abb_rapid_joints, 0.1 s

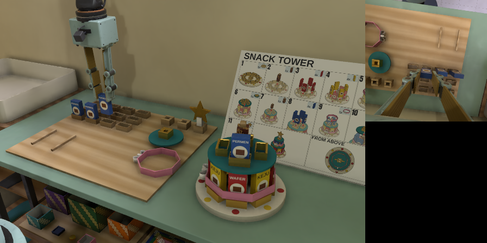R joints -16 25 117 0 37 16, 650 178 132, 1 0 -100, 1 100 0, 39. Torso joints 19. Camera -140 -580 551, 77 45 -45, 49 -87 -4
MoveAbsJ [-16.0,25.3,117.0,-0.1,37.2,16.4], vmax, fine, tool0;
g_MoveTo 38.6;
Set_torso [18.6];

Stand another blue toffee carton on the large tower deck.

MoveAbsJ [-14.5,21.7,115.5,0.4,42.6,17.0], vmax, fine, tool0;
g_MoveTo 34.9;
